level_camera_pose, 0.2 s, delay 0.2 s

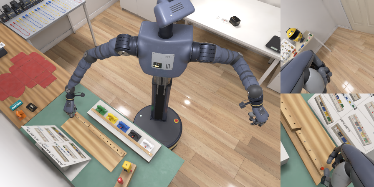R -568 1398 733, 0 100 0, -19 0 -98, 4, tips 17 33 106, 18 61 108, 7 43 74, -10 40 66, -21 39 59. L 623 1101 495, 0 100 0, -53 0 85, 0, tips 21 -44 80, 18 -47 124, 6 -44 74, -10 -40 66, -22 -38 60. Base. Camera 1444, -3 84 55, 100 3 0
R358850433500600500481500402004t500500500i500500500m500500500r500500500l500500500 L656775374500600500447500585000t500500500i500500500m500500500r500500500l500500500 B500500500

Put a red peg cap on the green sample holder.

R358855434499600500481500402004t500500501i499500501 Lt501500500i499498501r500501500
